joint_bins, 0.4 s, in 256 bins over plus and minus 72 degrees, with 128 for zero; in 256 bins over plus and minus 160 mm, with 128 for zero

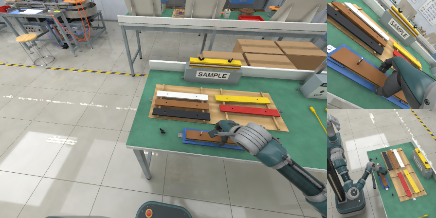R joints 16 59 -34 130 30 -74 51, 444 -199 23, 0 0 -100, 100 4 0, 50, tips 15 14 125, 24 79 126, 6 79 125, -10 40 65, -21 39 59. Torso joints 662. Base. Camera 127 8 572, 62 10 -78, 16 -99 0

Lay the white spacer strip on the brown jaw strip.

139 126 130 131 137 116 126 133 128 128 128 128 128 128 128 128 128 128 128 128 128 128 128 128 128 128 128
